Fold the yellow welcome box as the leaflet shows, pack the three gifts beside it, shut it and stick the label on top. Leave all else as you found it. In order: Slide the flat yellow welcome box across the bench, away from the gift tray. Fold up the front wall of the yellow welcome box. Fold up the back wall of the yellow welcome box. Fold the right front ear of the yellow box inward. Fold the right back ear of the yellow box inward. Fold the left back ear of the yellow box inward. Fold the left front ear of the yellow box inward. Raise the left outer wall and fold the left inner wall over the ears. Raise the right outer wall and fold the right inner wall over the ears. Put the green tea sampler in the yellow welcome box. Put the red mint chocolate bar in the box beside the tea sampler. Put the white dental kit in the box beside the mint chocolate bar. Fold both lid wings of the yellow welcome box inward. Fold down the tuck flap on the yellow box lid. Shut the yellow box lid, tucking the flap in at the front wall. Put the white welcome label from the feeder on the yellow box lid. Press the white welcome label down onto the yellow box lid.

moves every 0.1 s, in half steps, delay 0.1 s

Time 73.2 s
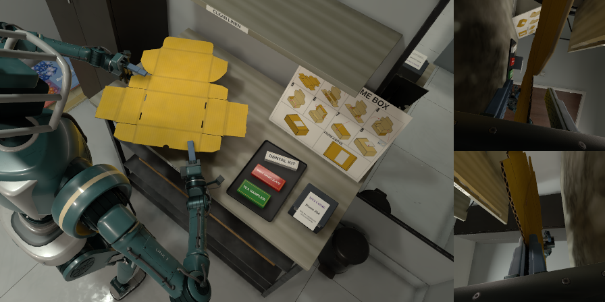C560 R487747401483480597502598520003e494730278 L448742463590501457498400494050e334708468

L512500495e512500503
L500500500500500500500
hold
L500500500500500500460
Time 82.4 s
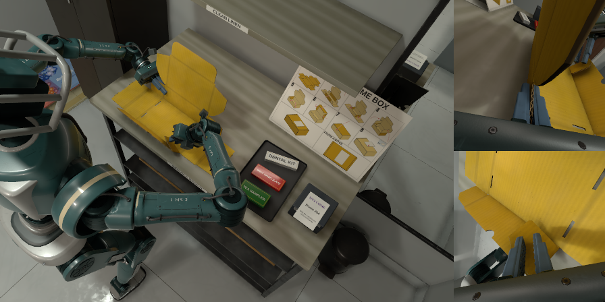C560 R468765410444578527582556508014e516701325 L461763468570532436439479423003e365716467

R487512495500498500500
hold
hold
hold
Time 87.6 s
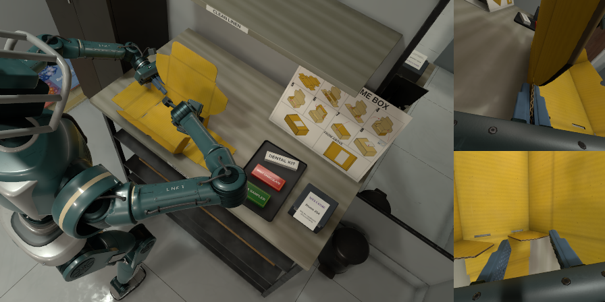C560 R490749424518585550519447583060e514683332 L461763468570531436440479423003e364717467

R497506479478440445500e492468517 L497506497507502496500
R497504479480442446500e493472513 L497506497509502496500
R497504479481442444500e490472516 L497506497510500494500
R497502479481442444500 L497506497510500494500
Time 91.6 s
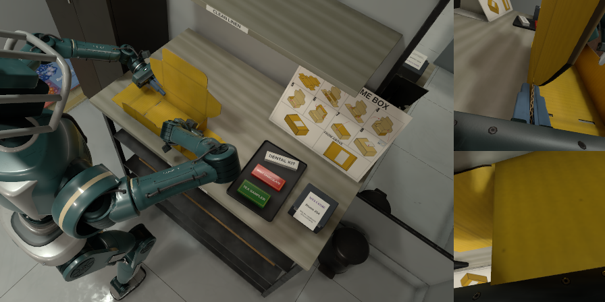C560 R494769426541575552421500562003e510687348 L460763467574532441438499421007e358717468

hold
hold
Le495518495
L502502500e492530490
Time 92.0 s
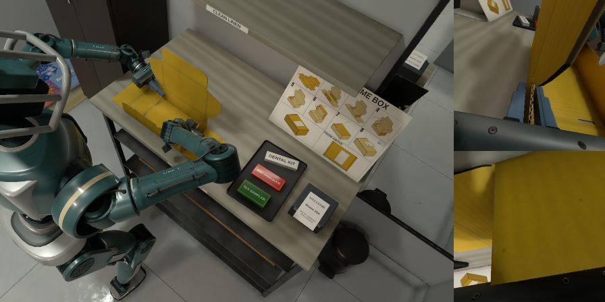C560 R494769426541575552421500562003e510687348 L460763467574532441438499421014e357718467

Le492534490
Le495534488
Le495534486
Le497534485
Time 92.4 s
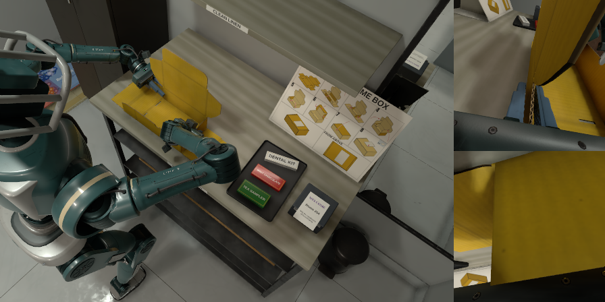C560 R494769426541575552421500562003e510687348 L460763467574532441438499421014e356725465

Le497534485
Le500536484
L494498507
L482496514e487510495
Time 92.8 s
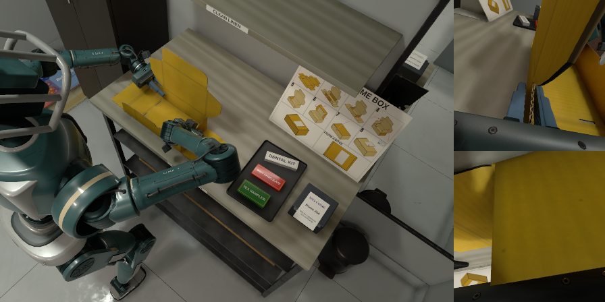C560 R494769426541575552421500562003e510687348 L460763466574532441438499421014e355731462

L464488528
L449482539
L438474551
L433472554
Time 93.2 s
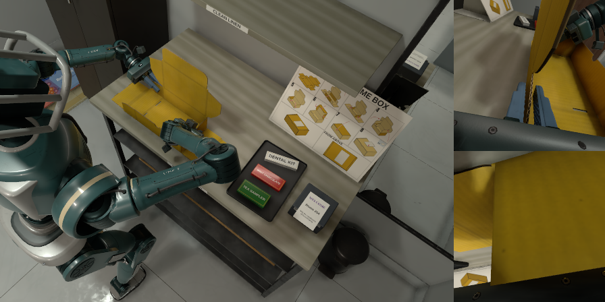C560 R494769426541575552421500562003e510687348 L452760473574532441438499421014e349729463

L446478553503498505500
L467490552508492510500
L498508543514488518500
L531528524519486525500
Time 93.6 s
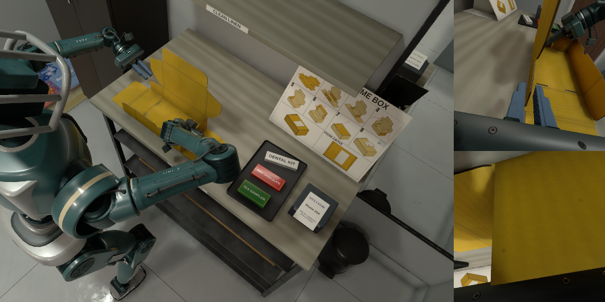C560 R494769426541575552421500562003e510687348 L442757484575538446441499419014e346725465

L544536496521490526500
L538532472516494520500
L512522460511492515500
L486510457507486512500
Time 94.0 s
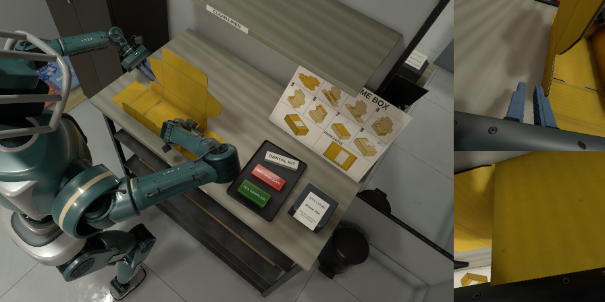C560 R494769426541575552421500562003e510687348 L450763482570556456447500415014e347722466

L470504456506478510500
L473500452504468509500
L483500451502464509500
L495498452502462509500
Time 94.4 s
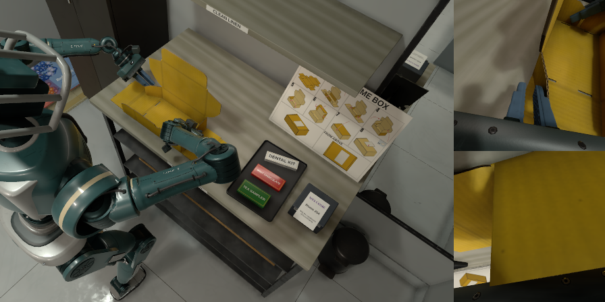C560 R494769426541575553421500561003e510687347 L444764473572564472464500407013e333718465

L505498454500462508500
L515498456498462508500
L520498460498462508500
L532498462500460510500
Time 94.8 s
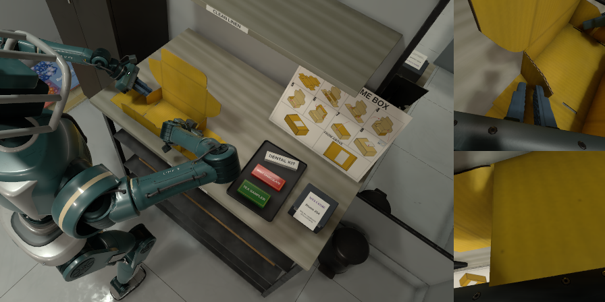C560 R494769426541575553421500561003e510687347 L446764463573568493491500400013e333714466

L543500467499456512500
L554500480497454514500
L558500491497454514500
L559498502497458512500
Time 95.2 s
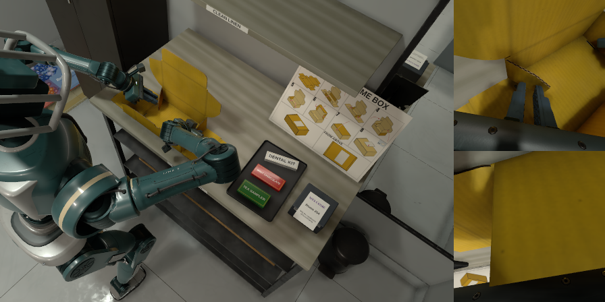C560 R494769426541575552421500562003e510687348 L455764458565575514522500402014e349721467

R500508498500500500500 L557500512498466510500
L540500514497478505500
L519500507
hold
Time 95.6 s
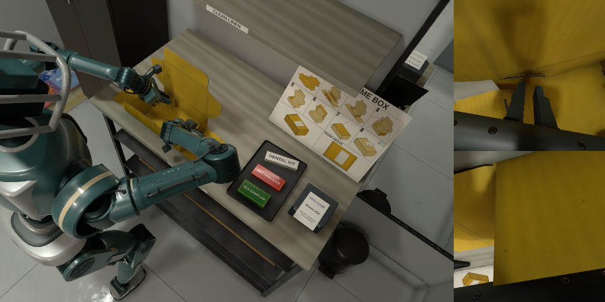C560 R495769426542574552422500563003e510687348 L464764459556579526542500409014e361722465

hold
R496508501 L470500495503522495500
L440500492505542489500e400480513
L423500502503550486500
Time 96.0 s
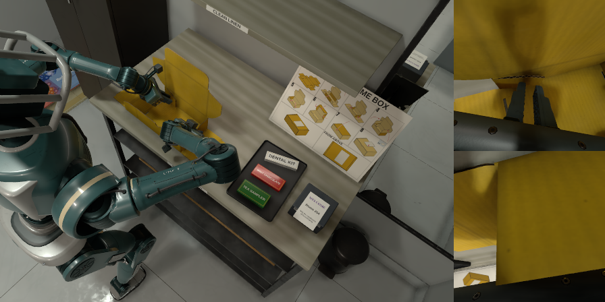C560 R495769426542574552422500563003e510687348 L461764458560577522534500406014e352721467

L429496514502554484500
L441496514501554488500
L452496513500552492500e440454500
L458496510499550496500
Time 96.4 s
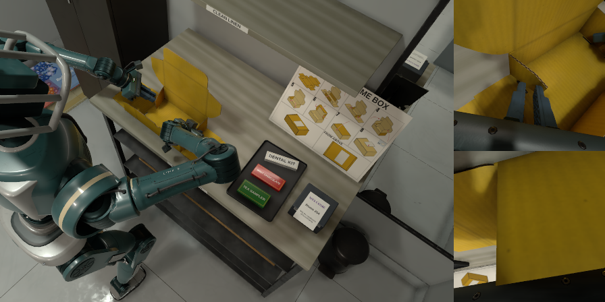C560 R494769426541574552422500562003e510687348 L447763460570571497497500400014e333712467

L459496508500550498500
L458496502500552498500
L452498494499554498500
L438498491499554498500
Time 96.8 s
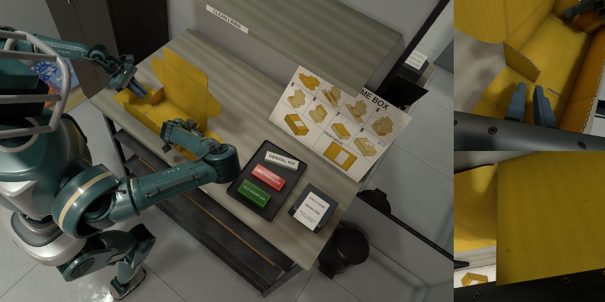C560 R494769426541574552422500562003e510687348 L438762461567569472461500408014e328711466

L418496480499542498500
L399498465500524500500
L409504443500506500500
L436508425500494500500
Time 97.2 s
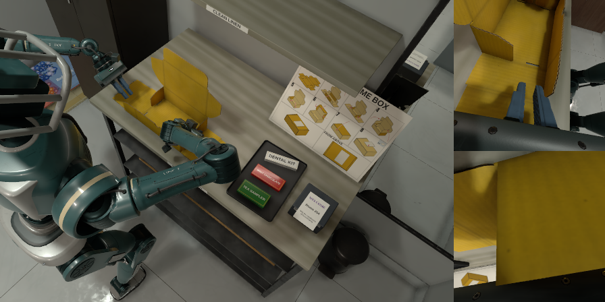C560 R494769426541574552422500562003e510687348 L420761456558568456440500420014e315709461

L481512427500480500500
L526512451499466498500
L549508485499468498500
L549504520
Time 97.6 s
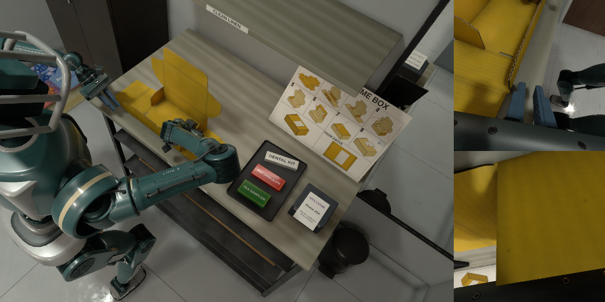C560 R494769426541574552422500562003e510687348 L419764443566568467455500411014e311708459

L546502540501502504500
L549502543502512507500
L556500530502520507500
L562500515505524505500
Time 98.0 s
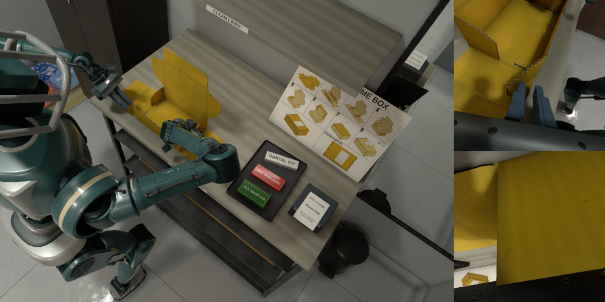C560 R494769426542575552422500563003e510687348 L429764450563570466452500412013e323712464

L563500497506528508500
L562502482506530508500
L556502466506532508500
L544500453508532508500
